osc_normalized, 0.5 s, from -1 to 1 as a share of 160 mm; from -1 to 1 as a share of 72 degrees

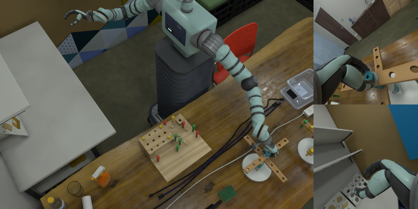R 525 -427 580, 97 -4 -22, -1 -99 15, 42, tips 13 12 104, 18 67 105, 3 67 105. L 47 810 250, 0 1 -100, 43 -90 0, 24, tips 13 -21 104, 18 -58 105, 4 -59 105. Base. Camera 849 931 1809, -28 -41 -87, -80 60 -3

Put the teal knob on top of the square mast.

[-0.006, -0.003, 0.001, 0.000, 0.000, 0.000, -0.05, 0.000, 0.000, 0.000, 0.000, 0.000, 0.000, 0.000, 0.000, 0.000, -0.010, -0.028, -0.005, 0.003, -0.002, -0.723, 0.80, 0.003, -0.029, -0.012, -0.001, 0.017, -0.001, -0.004, 0.017, -0.006, 0.000, 0.000, 0.000]
